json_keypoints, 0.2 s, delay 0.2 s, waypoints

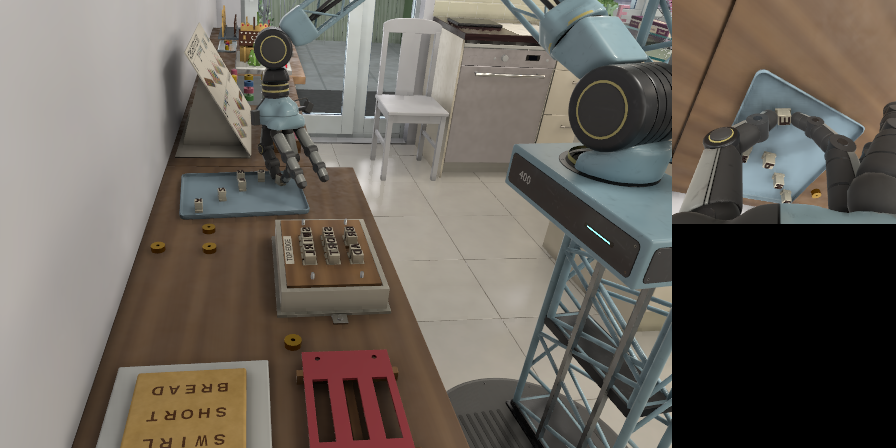R 558 -434 35, -6 10 -99, -45 89 12, 16, tips 0 -20 176, 30 125 157, 0 19 178, -30 125 157. Base. Camera 728 715 545, -23 -84 -48, -97 23 7
{"arm": {"points": [564.7, -446.5, 153.9, 566.1, -449.9, 32.6, 550.0, -418.0, 36.8], "thumb": [0.0, -20.3, 176.3], "index": [30.3, 124.7, 156.7], "middle": [0.0, 19.0, 178.4], "ring": [-30.3, 124.5, 157.1]}, "base": [0.0, 0.0, 0.000]}

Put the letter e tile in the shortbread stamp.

{"arm": {"points": [564.6, -445.6, 158.0, 562.6, -443.0, 37.6, 553.4, -425.0, 39.9], "thumb": [0.0, -15.4, 174.8], "index": [30.3, 112.7, 166.2], "middle": [0.0, 12.3, 176.7], "ring": [-30.3, 113.2, 165.8]}, "base": [-1.0, 0.0, 0.000]}
